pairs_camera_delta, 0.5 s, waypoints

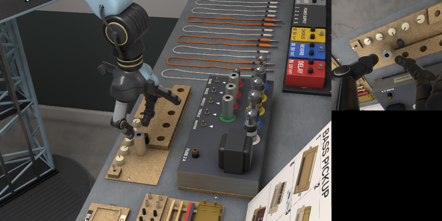R -71 36 1275, 6 80 59, 62 -49 61, 36, tips 0 -31 175, 30 124 157, 0 28 178, -30 125 157. Camera 867, -7 -80 -59

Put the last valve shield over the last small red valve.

position x=+1 y=+21 z=+16 rotation rx=+0.0 ry=-0.1 rz=+0.0 grip=+1 thumb thumb_x=+0 thumb_y=+0 thumb_z=+0 index index_x=+0 index_y=+0 index_z=+0 middle middle_x=+0 middle_y=+0 middle_z=-1 ring ring_x=+0 ring_y=+0 ring_z=+0
